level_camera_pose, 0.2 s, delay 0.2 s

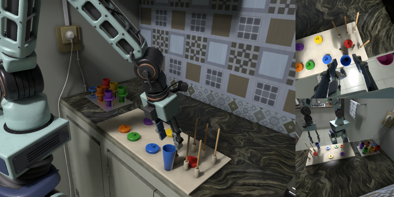R 79 426 625, 26 94 22, 65 0 -76, 60. Base. Camera 560, 1 42 91, 100 -2 0
R520607406526594522565500424060 B500500500

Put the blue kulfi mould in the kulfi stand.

R520615406
